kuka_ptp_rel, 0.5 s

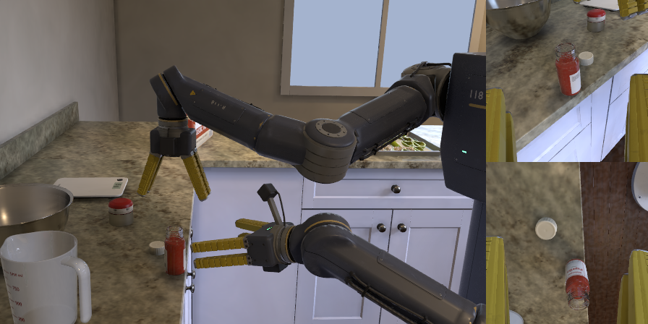R joints 78 -19 68 84 53 135 -161, 652 -393 132, 0 0 -100, -77 64 0, 110. L joints 45 9 -53 92 -134 43 -25, 650 -194 103, 38 -89 -26, -92 -39 -1, 110. Camera 1063 555 511, -51 -82 -28, -85 52 3

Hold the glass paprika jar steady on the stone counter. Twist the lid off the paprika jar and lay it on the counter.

END
